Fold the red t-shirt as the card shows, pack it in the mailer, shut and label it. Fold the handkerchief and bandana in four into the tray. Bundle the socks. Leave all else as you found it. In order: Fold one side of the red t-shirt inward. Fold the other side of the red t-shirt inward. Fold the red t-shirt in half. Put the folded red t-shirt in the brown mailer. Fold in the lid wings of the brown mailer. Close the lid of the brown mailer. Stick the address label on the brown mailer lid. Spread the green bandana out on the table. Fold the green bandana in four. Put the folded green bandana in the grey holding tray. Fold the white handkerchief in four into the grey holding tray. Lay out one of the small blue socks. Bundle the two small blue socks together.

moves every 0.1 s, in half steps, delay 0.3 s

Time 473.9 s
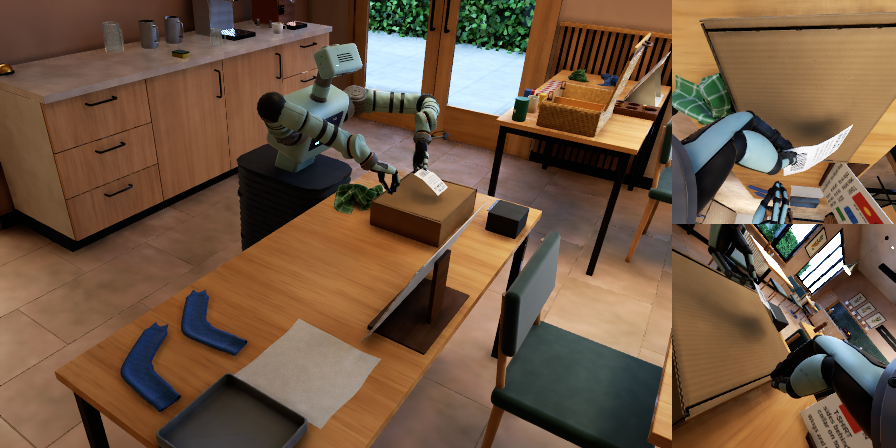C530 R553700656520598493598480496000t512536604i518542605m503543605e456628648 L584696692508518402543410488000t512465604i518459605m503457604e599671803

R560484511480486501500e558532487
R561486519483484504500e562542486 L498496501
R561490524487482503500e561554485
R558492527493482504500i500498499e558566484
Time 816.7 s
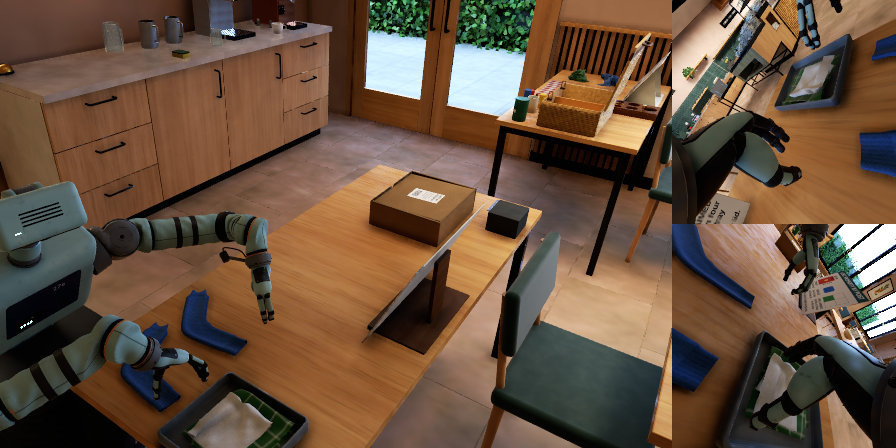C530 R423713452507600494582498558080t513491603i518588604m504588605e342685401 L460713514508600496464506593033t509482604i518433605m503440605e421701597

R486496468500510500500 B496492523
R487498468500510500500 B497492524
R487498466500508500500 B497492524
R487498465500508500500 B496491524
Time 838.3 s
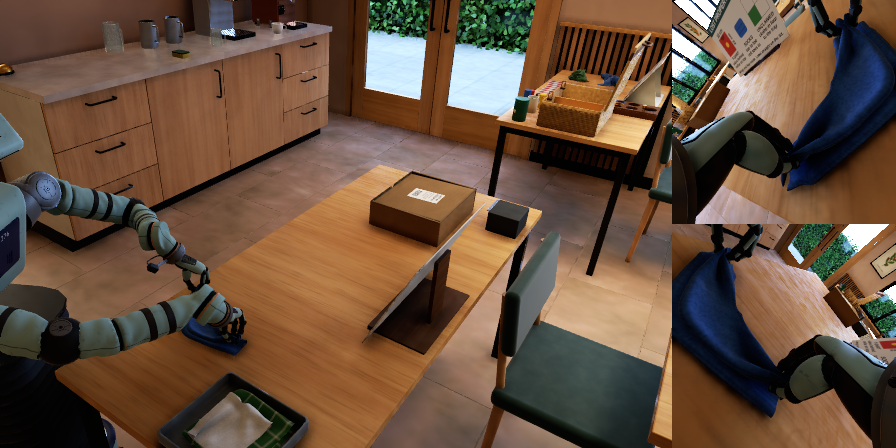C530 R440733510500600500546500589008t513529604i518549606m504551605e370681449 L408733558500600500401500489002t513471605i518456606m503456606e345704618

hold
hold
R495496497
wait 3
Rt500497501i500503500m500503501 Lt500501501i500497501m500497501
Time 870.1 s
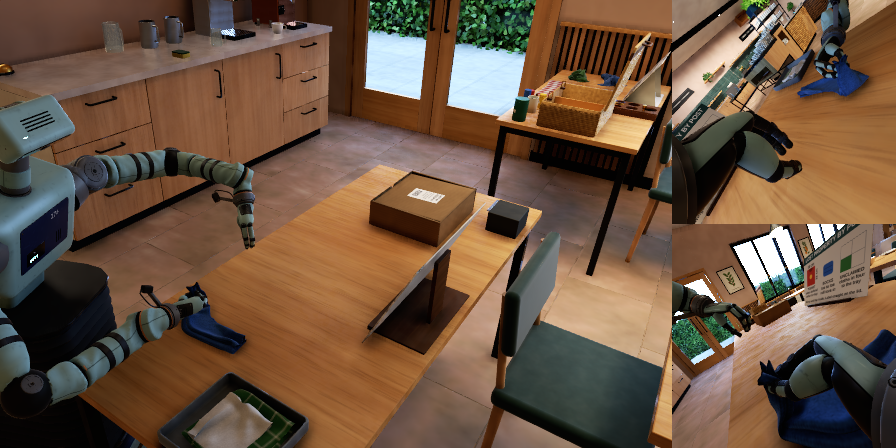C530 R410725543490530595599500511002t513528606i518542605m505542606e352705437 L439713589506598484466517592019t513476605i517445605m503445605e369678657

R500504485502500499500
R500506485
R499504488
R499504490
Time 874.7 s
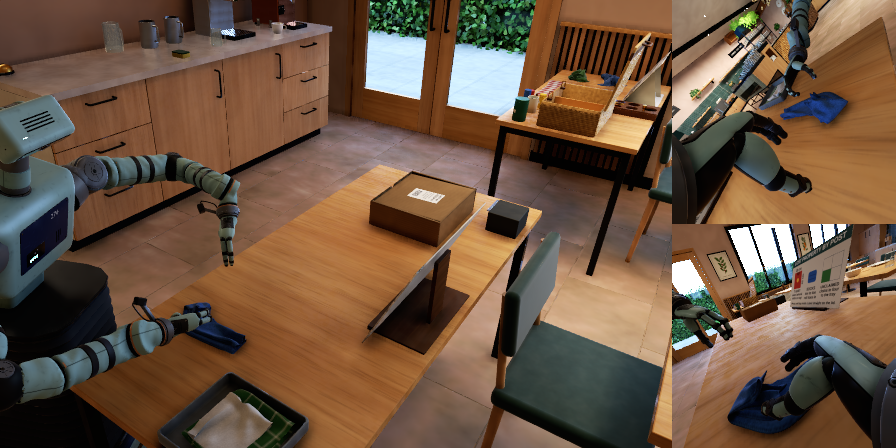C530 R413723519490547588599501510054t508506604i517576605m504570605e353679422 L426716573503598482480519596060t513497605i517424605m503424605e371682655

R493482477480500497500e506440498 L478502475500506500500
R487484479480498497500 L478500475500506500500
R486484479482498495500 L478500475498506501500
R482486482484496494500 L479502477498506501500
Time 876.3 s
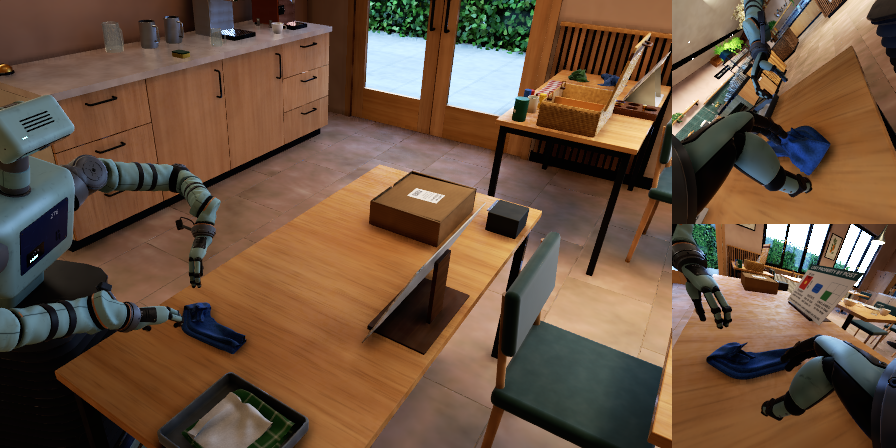C530 R399714499495586551597492523054t508506604i517576605m504570605e343646415 L409720553501598479497521598060t513497605i517424605m503424605e376689648

hold
hold
hold
L499496502
hold
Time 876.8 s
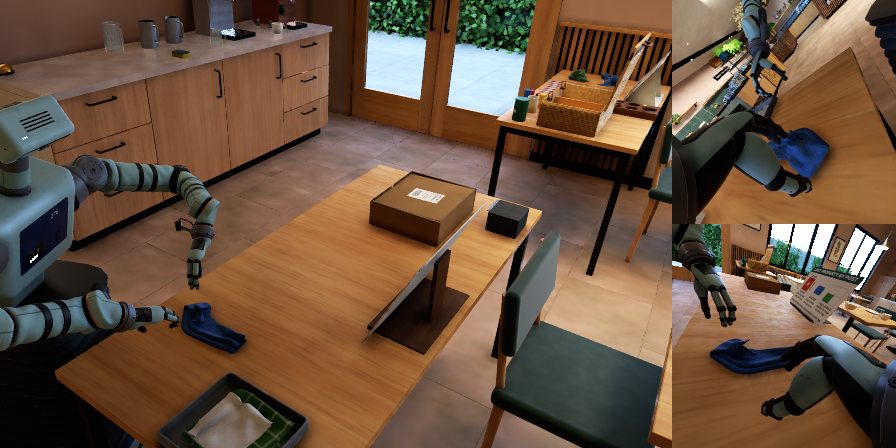C530 R399714499495586550597492524054t508506604i517576605m504570605e342646415 L409720552500598479498521598060t513497605i517424605m503424605e376689648

hold
L498498501
hold
Lt500498500i500502500m500502500
L497500497498498499500i500501500m500501500
L498502494496494499500t501486500i500509500m500505500
L499506490494490500500t500497500i500503500m500503500
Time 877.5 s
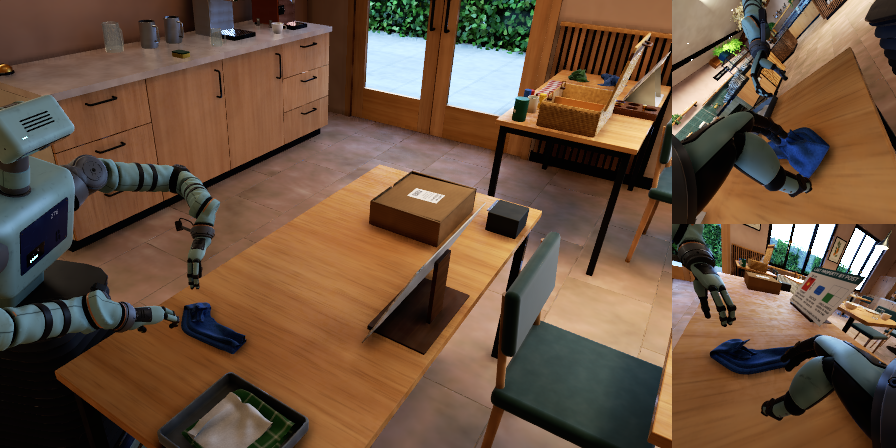C530 R399714499495586550597492524054t508506604i517576605m504570605e342646415 L409720553500598479497521598060t513497605i517425605m503425605e376689648

L498510486493486498500t500489500i500507500m500505500
L499514484491486498500t499503500i500499500m500501500
L499516484491486498500i500498500
L498516486493488498500
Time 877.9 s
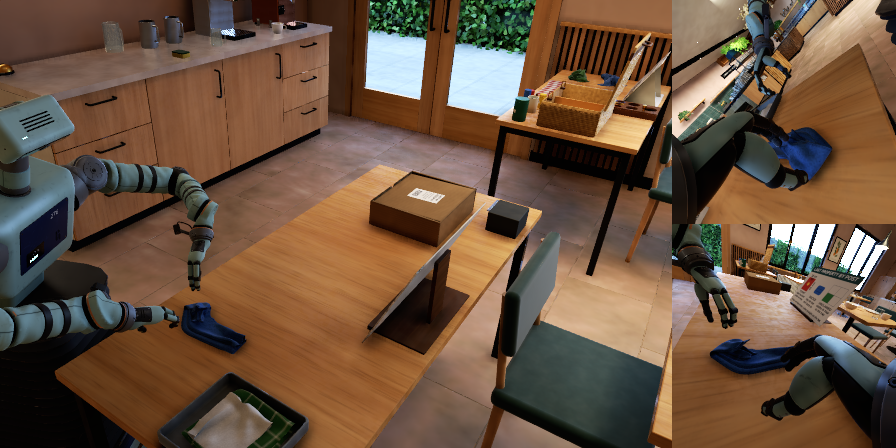C530 R399714499495586550597492524054t508506604i517576605m504570605e342646415 L410722550503597475490525596047t513489605i517430605m503429605e374692648

L498516486494492500500
L500518487496494499500
L500518487
L499520490
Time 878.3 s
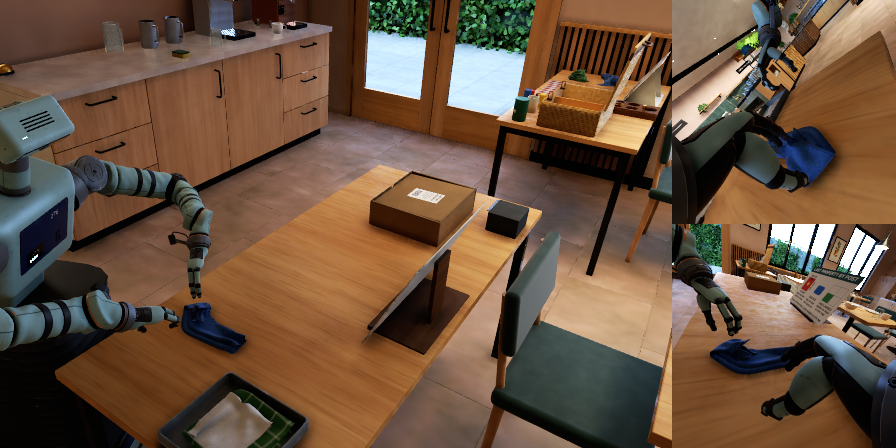C530 R399714499495586550597492524054t508506604i517576605m504570605e342646415 L410727546506595470482531593050t512492605i517429605m503429605e372697647

L499520490
L500520494
L499518496
L497512497
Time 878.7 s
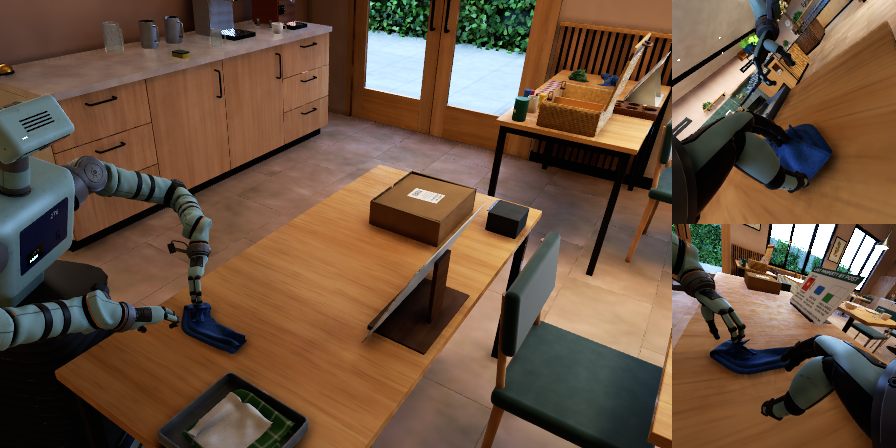C530 R399714499495586550597492524054t508506604i517576605m504570605e342646415 L410731544506595469481531593050t512492605i517429605m503429605e372701644

L498508499
hold
hold
L498498501
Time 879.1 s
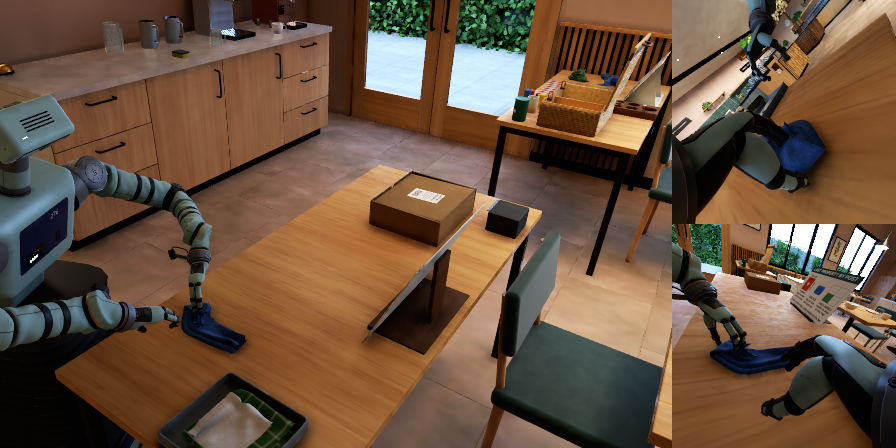C530 R399714499495586550597492524054t508506604i517576605m504570605e342646415 L410735543506595469481531593051t512492605i517429605m503429605e371704643

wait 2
Lt501499500i500502500m500502500
Lt501496500i500504500m500505500
L499496498i500504500
Lt500496500i500505500m500505500
Lt500496500i500505500m500505500
L498498501t500496500i500505500m500505500
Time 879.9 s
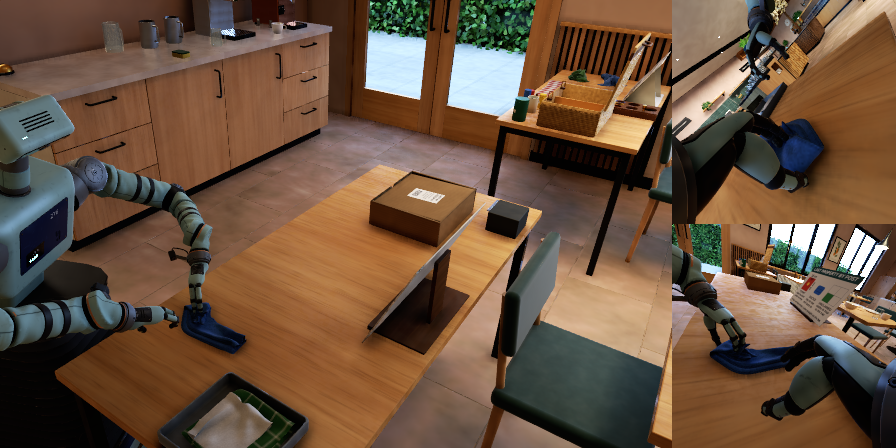C530 R399714499495586550597492524054t508506604i517576605m504570605e342646415 L410735544506595470481531593046t513490605i517431605m503432605e371704643

L498500501t500496500i500505500m500505500
Lt500495500i500506500m500505500
L498500499t500495500i500506500m500505500
Lt500495500i500506500m500505500
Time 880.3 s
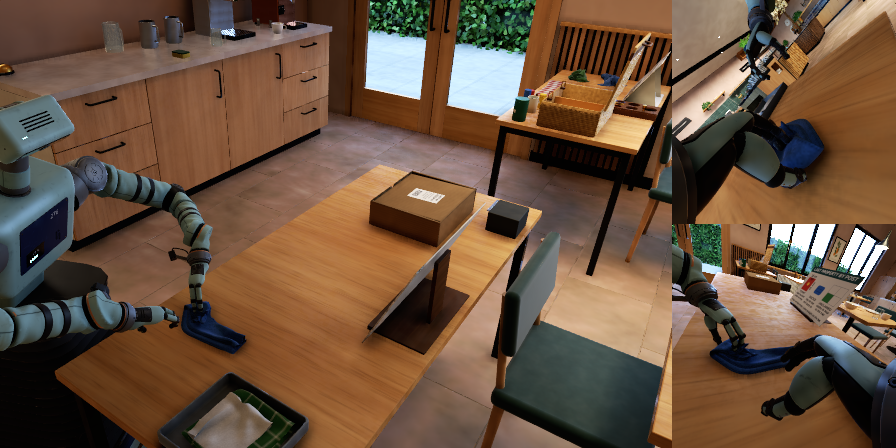C530 R399714499495586550597492524054t508506604i517576605m504570605e342646415 L411735543506595470481531593036t513486605i517437606m503438605e371704643

L498500499t500495500i500506500m500505500
Lt500494500i500506500m500505500
L498500501t500494500i500506500m500505500
Lt500494500i500506500m500505500
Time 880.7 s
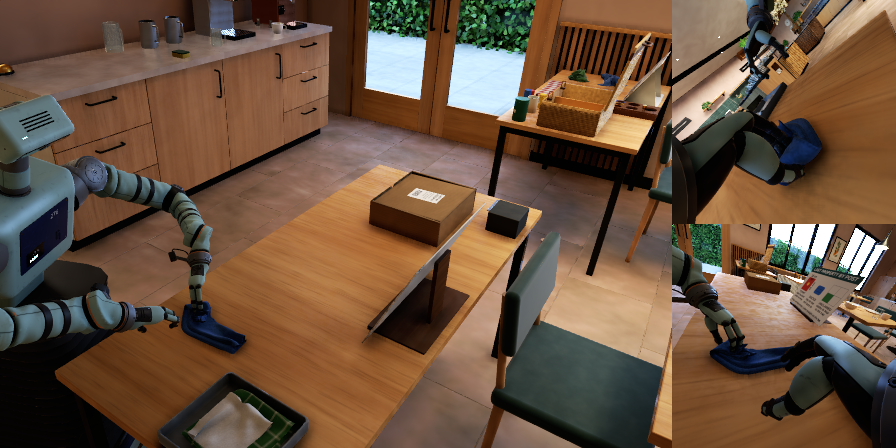C530 R399714499495586550597492524054t508506604i517576605m504570605e342646415 L410736543506595469481531593024t513480605i517444606m503444605e371704643

L500500500t500494500i500507500m500505500
Lt500494500i500507500m500505500
L498500499t500493500i500508499m500506500
Lt500493499i500509497m500506499
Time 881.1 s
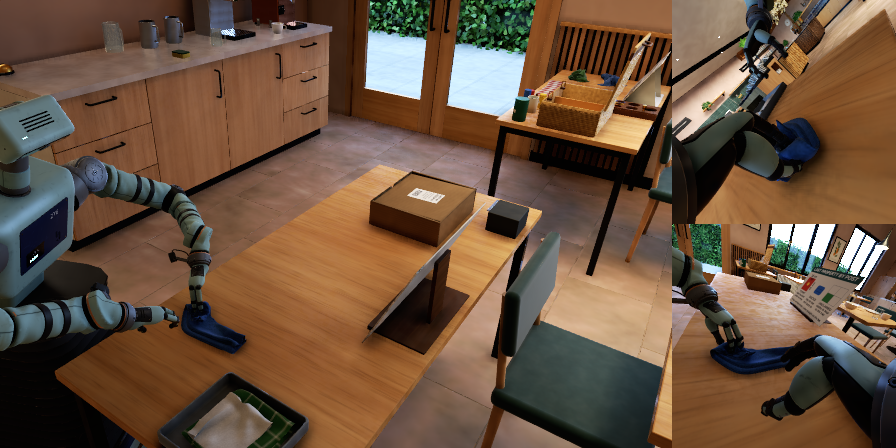C530 R399714499495586550597492524054t508506604i517576605m504570605e342646415 L410736543506595469481531593011t513474605i517450606m503450605e371704642

Lt500491499m500507499
L498502501t500495499i500504499m500507499
Lt500490497i499506498m501504498
L499500502t502475490i498516493m501509495
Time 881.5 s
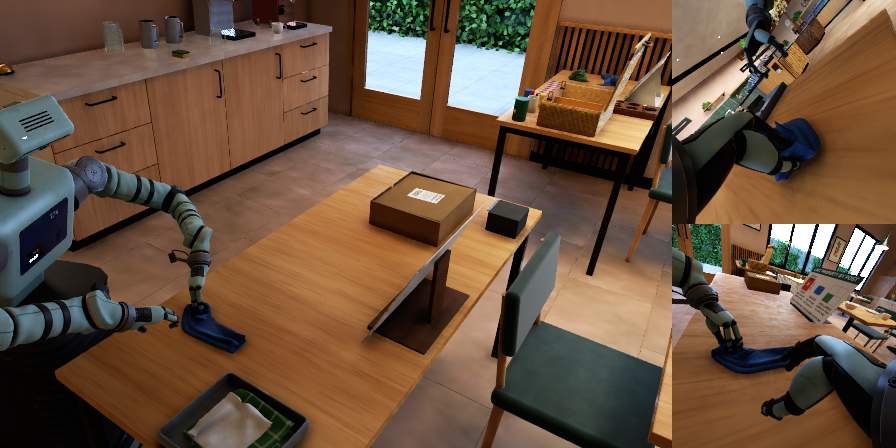C530 R398714499495586550597492524054t508506604i517576605m504570605e342646415 L410736543506595469481531593004t513471606i518455606m503454606e371705642

Lt504463481i497524488m502513492
Lt505459477i497527485m501515492
L498500501
hold
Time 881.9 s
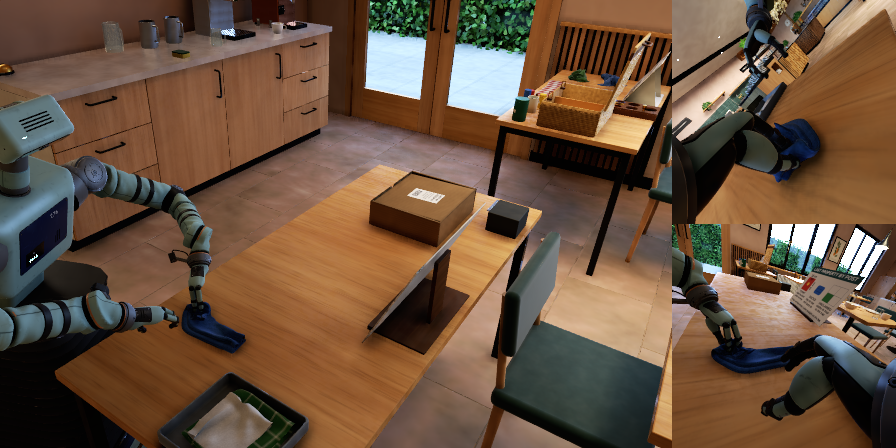C530 R399714499495586550597492524054t508506604i517576605m504570605e342646415 L411736543506595469481531593001t513470606i519456606m501456606e371705642

hold
L499500498
L499498498
L498498499
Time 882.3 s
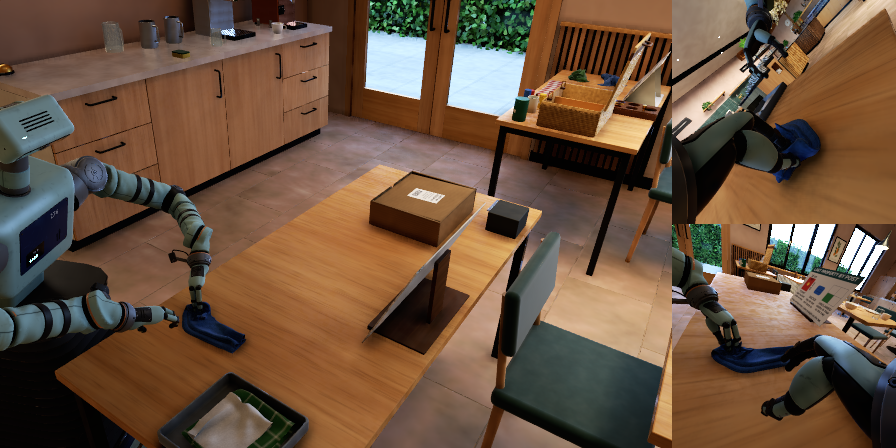C530 R399714499495586550597492524054t508506604i517576605m504570605e342646415 L411736543506595469481531593001t514470606i518456606m505456606e371705642

hold
L498500499
L499500498
hold
L499498498
hold
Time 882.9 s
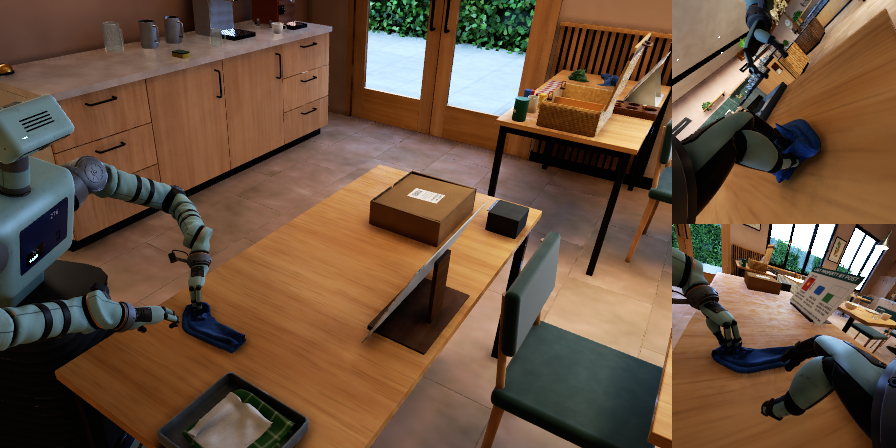C530 R398714499495586550597492524054t508506604i517576605m504570605e342646415 L411736542506595469481531593001t514470606i518456606m505456606e371705642

L499500498
hold
L498498499
hold
L499498498
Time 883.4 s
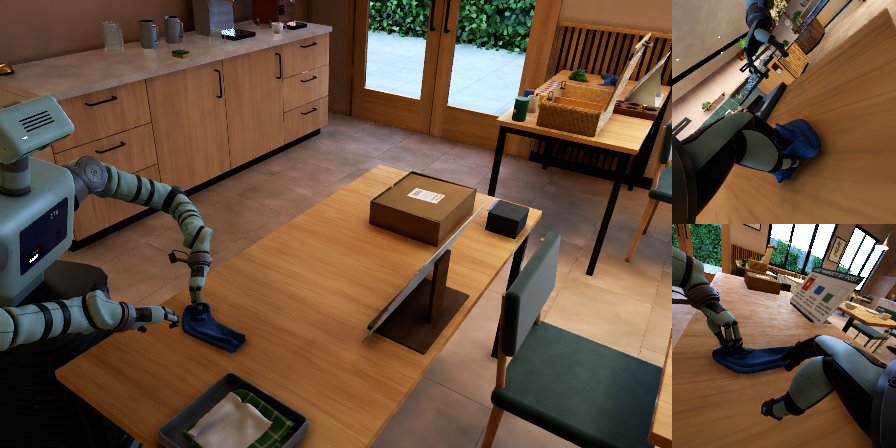C530 R398714499495586550597492524054t508506604i517576605m504570605e342646415 L411736542506595469481531593001t514470606i518456606m505456606e371705642

L499500498
hold
L498498501
hold
hold
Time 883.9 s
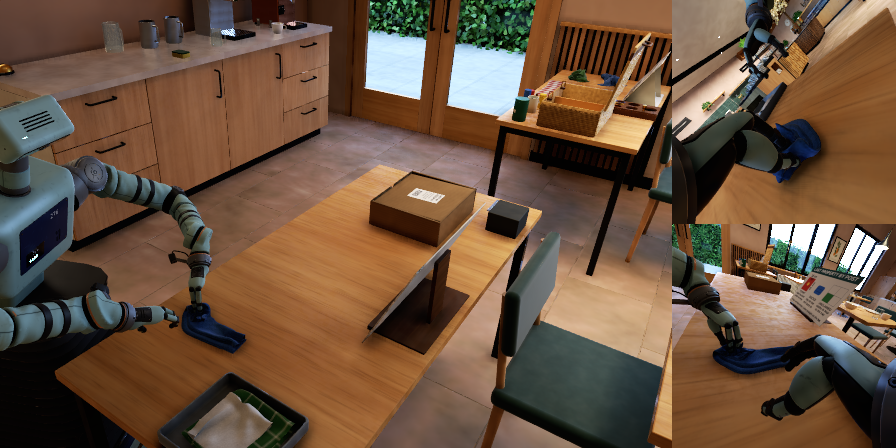C530 R399714499495586550597492524054t508506604i517576605m504570605e342646415 L411736542506595469481531593001t514470606i518456606m505456606e371705641

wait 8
L498496499502500499500
L498492499502500501500
L498486501505500503500
L500482500509500502500
L499478498511500501500
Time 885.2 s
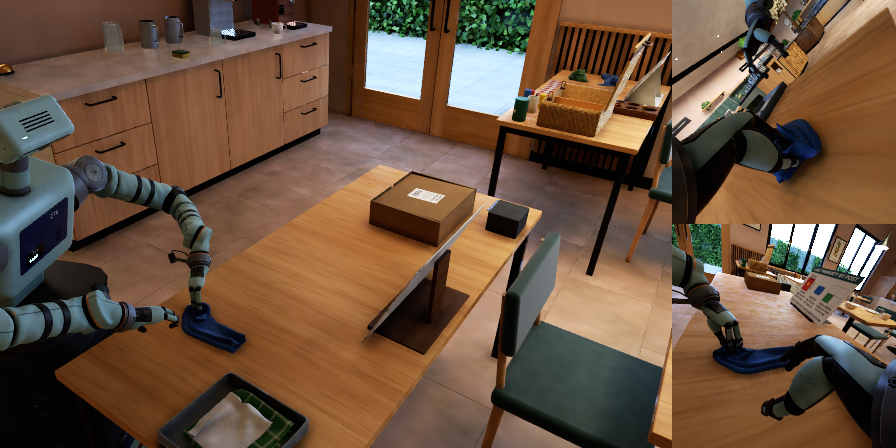C530 R399714499495586550597492524054t508506604i517576605m504570605e342646415 L411735542506596471481530594001t514470606i518456606m505456606e372704641

L497478497511498503500
L499478496516494504500
L503476495518492503500
L502476493518490505500
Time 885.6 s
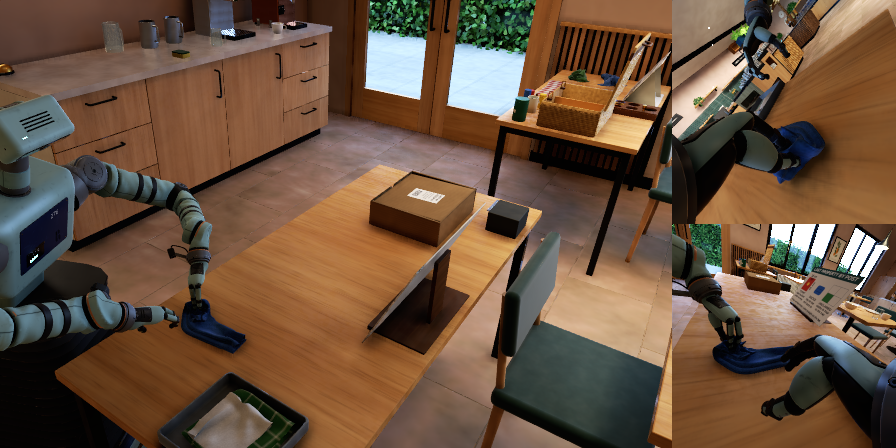C530 R399714499495586550597492524054t508506604i517576605m504570605e342646415 L411732541504598480479521596001t514470606i518456606m505456606e376700640

L502478491520488505500
L503480489520488505500
L505482488518490505500
L505484490519490507500
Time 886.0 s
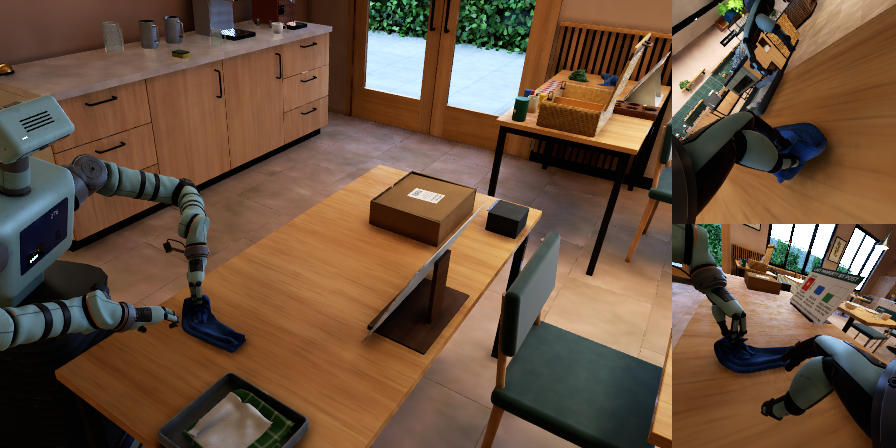C530 R399714499495586550597492524054t508506604i517576605m504570605e342646415 L411728540502600493472508596001t514470606i518456606m505456606e383694636

L503484489519488507500
L505484488516488506500
L506486486516488506500
L506490486517488508500
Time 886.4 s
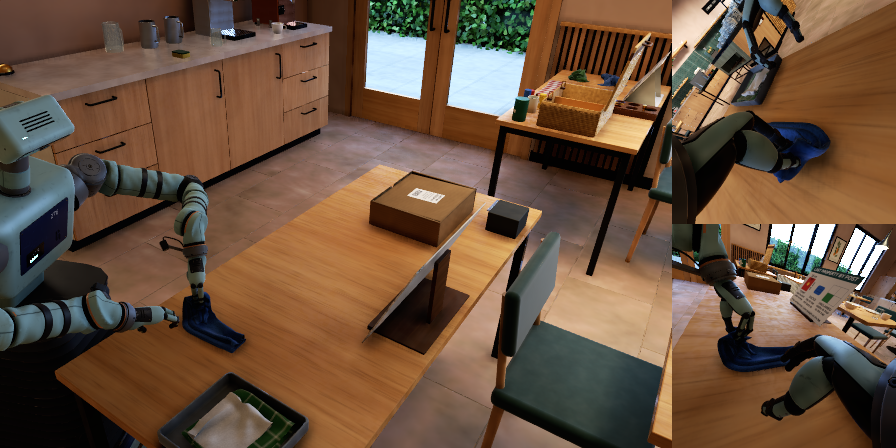C530 R399714499495586550597492524054t508506604i517576605m504570605e342646415 L413725538497600507464492593001t514470606i518456606m505456606e391688628

L507490488515488508500
L507490488515488508500
L507492488514486506500
L509492487514486506500
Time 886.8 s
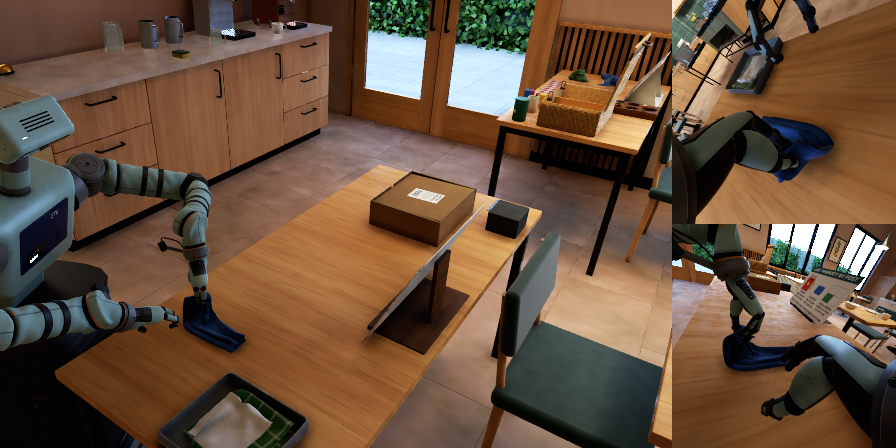C530 R399714499495586550597492524054t508506604i517576605m504570605e342646415 L414723535490598519456479587001t513470606i518456606m505456606e396682620

L509492487513486509500
L507494488512486507500
L507496490510488505500
L506496492507490504500
